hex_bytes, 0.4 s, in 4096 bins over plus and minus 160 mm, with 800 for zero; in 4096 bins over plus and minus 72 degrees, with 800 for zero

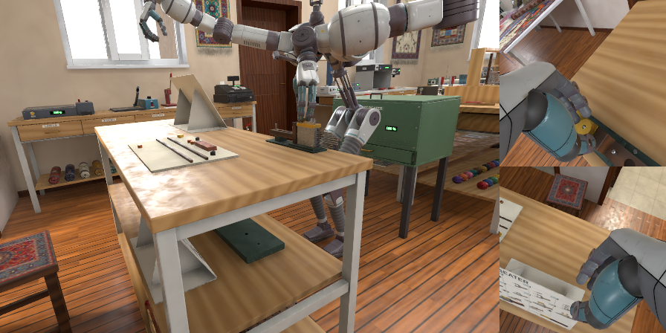R -462 -265 1609, 55 84 4, -73 50 -46, 30, tips 21 33 153, 30 83 154, 6 83 154. L 166 103 909, -5 100 2, -5 -2 100, 28, tips 22 -34 153, 34 -82 154, 9 -82 154. Camera 1034, -1 29 96, 100 4 0

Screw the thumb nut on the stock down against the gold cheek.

800800800800800800C0C80080080080080080080080080080D80681682D7F936CC4D800800800800800800800800800
